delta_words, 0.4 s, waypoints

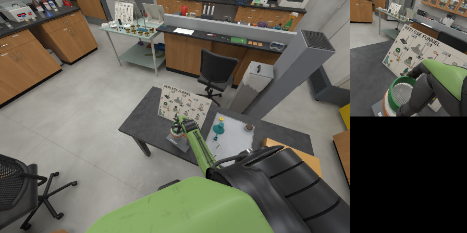R 20 719 408, -26 97 2, 9 0 100, 77, tips 15 2 125, 23 95 127, 6 93 125, -10 43 56. Base. Camera 912, 0 83 56, 100 0 0

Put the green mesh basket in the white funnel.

R down 20 near 1 tipaway 0 close 15t500519500i500498500m500487499r500500500 B500500500
